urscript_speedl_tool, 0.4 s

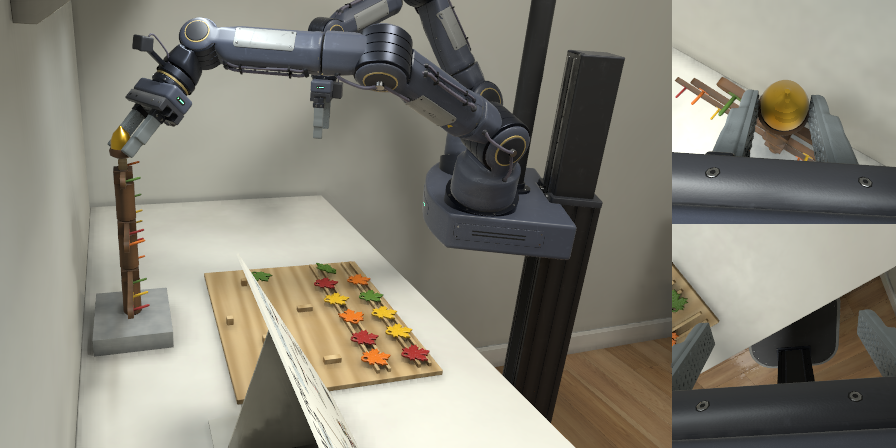R -16 305 1449, 0 100 0, 12 0 99, 110. L -333 251 963, -49 71 -51, -71 1 70, 38. Base. Camera 591, 2 36 93, 100 -6 0

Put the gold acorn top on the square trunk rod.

speedl(in_tool([0.000, 0.000, 0.000, 0.00, 0.00, 0.00]), a=5) # right
rq_move(0) # right
speedl(in_tool([-0.002, -0.001, 0.002, 0.05, 0.00, -0.05]), a=5) # left
rq_move(190) # left
set_base([0.000, 0.000, 0.000])
